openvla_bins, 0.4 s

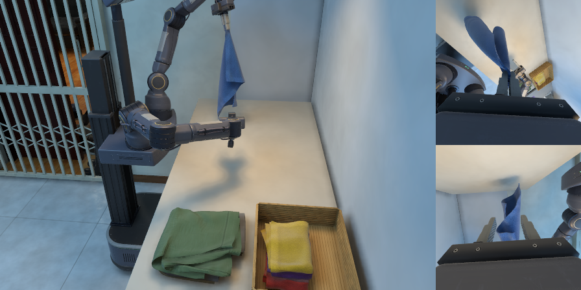R 63 -120 1703, 0 -23 97, -100 1 1, 50. L 42 -562 1742, 20 97 15, 69 -3 -73, 3. Base. Camera 973, -1 -85 -52

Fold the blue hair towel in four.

128 128 128 128 128 128 117 128 128 128 128 128 128 0 128 128 128
